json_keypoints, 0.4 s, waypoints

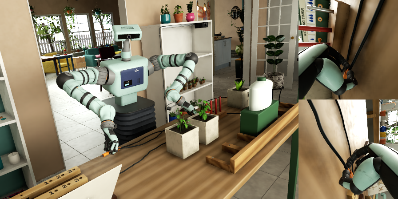R 577 -465 39, 7 -54 -84, 99 13 0, 0, tips 15 31 90, 17 46 91, 6 37 54. L 495 183 8, -8 54 -84, -99 -14 0, 0, tips 14 -31 90, 16 -46 91, 6 -37 54. Base. Camera 1474 -848 564, -78 56 -29, 60 79 -9
{"right": {"points": [568.7, -400.6, 140.3, 567.4, -466.4, 39.5, 587.2, -463.7, 39.4], "thumb": [14.7, 30.8, 89.9], "index": [17.5, 45.7, 91.2], "middle": [5.7, 36.9, 53.8]}, "left": {"points": [504.6, 118.6, 108.5, 485.6, 181.9, 7.9, 505.4, 184.7, 7.9], "thumb": [14.4, -30.6, 90.2], "index": [15.6, -45.7, 91.4], "middle": [5.7, -36.8, 54.0]}, "base": [0.0, 0.0, 0.000]}

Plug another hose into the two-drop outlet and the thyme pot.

{"right": {"points": [566.2, -392.7, 253.7, 564.6, -458.5, 152.8, 584.4, -455.8, 152.8], "thumb": [15.7, 36.3, 87.2], "index": [17.2, 39.9, 88.5], "middle": [5.7, 37.9, 53.4]}, "left": {"points": [508.1, 113.9, 144.9, 489.7, 177.4, 44.3, 509.5, 180.0, 44.3], "thumb": [15.4, -34.6, 88.2], "index": [16.6, -41.8, 89.3], "middle": [5.7, -37.5, 53.9]}, "base": [0.1, 0.1, 0.000]}
